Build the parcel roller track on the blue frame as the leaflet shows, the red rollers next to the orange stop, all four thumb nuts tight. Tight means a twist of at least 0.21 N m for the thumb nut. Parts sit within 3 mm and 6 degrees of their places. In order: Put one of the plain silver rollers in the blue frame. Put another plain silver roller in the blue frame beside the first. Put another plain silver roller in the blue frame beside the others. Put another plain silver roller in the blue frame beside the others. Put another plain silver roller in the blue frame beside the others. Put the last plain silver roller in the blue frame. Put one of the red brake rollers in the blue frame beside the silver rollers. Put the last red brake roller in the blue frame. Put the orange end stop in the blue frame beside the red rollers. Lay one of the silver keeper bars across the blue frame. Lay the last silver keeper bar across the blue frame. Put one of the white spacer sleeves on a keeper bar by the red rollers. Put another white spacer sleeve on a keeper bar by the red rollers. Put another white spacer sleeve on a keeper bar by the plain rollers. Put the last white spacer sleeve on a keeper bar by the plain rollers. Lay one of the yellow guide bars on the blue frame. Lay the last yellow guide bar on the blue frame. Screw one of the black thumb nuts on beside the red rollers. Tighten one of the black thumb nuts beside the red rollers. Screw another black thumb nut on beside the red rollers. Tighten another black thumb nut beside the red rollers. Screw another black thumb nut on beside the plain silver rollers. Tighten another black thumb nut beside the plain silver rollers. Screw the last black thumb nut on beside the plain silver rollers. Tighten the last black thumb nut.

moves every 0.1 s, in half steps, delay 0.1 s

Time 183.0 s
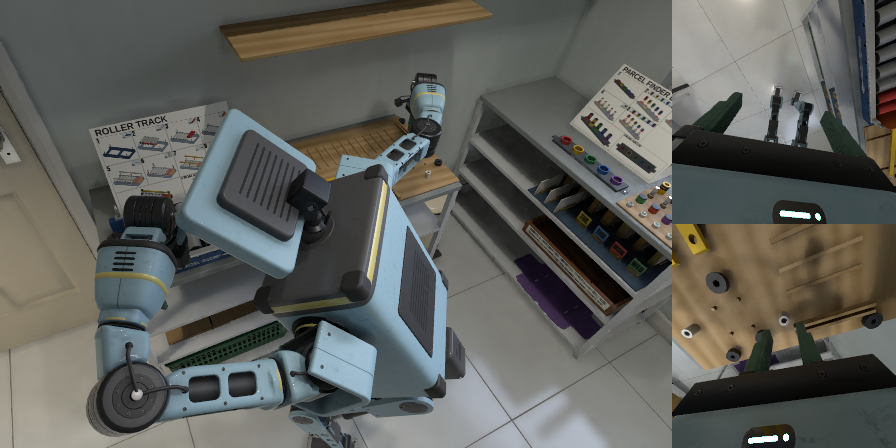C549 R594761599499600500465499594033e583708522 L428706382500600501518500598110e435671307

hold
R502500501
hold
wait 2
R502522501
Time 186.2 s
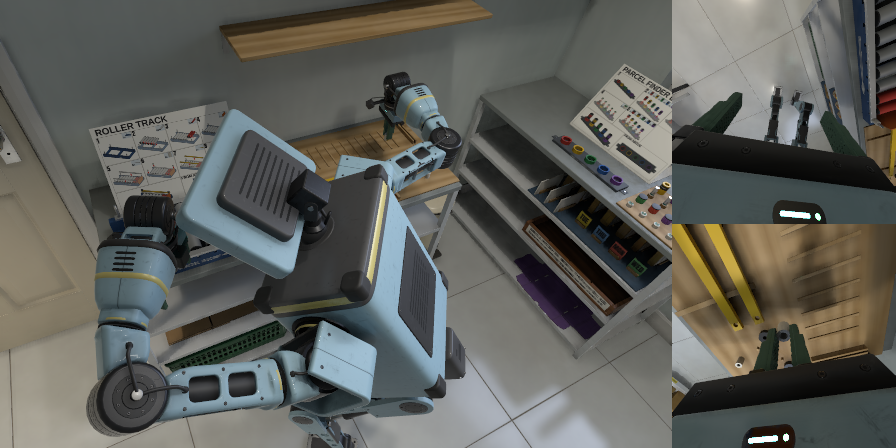C549 R560751577500600501463499593017e595706508 L428706382500600500518500598110e435670307

R383482425497498501500e493498510
R380482426e486494520
R380486426e475498532
R380488426
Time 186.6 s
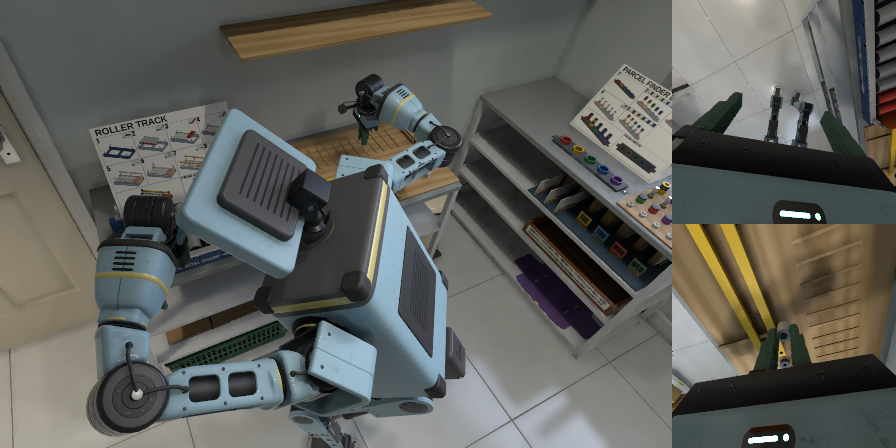C549 R535747561500600500462500593017e592705512 L428706382500600500518500598110e435671307

R380490426499498502500e461472543
R383492425e449470551
R382492422
R382494422499498502500
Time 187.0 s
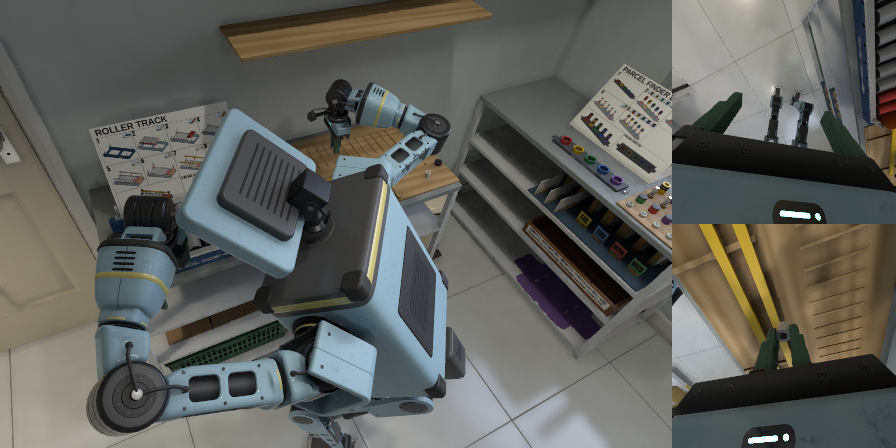C549 R511744544500600500461500592017e581700523 L428706382500600500518500598110e435670307

R382496422
R383498421499498502500e389516568
R387498418
R389498417499498502500
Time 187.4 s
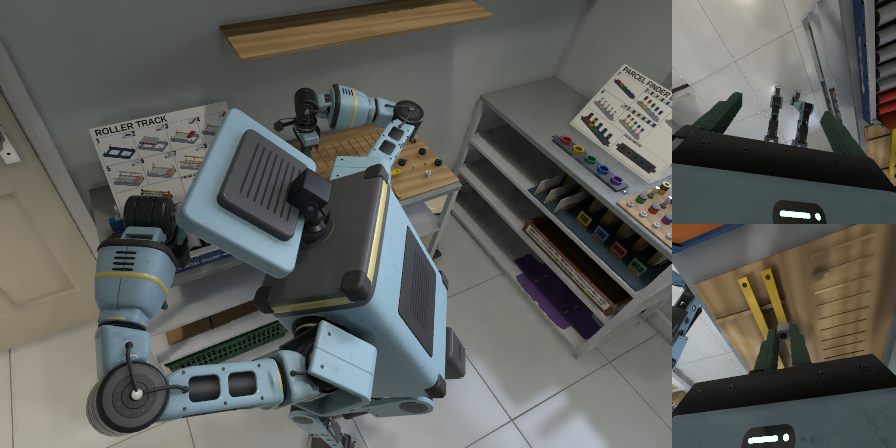C549 R483743525500600500460499592017e558702537 L427706382500600500518500598110e435671307

R391500413
R392502412497498501500
R393500410e341524511
R394500408500498500500
